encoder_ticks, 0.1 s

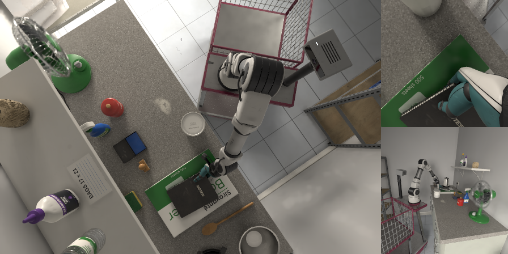R joints -4 19 -5 119 -41 22 -111, 839 -196 75, 76 -51 -40, -34 22 -92, 6, tips 16 38 123, 19 60 126, 5 59 126, -12 60 122. Camera 675 -256 1131, -7 -2 -100, -20 98 0
1999,2266,1986,3405,1582,2294,783,6,16,38,123,19,60,126,5,59,126,-12,60,122

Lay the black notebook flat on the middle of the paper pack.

2050,2270,2036,3389,1647,2320,706,0,20,69,108,19,35,115,5,48,121,-12,52,119
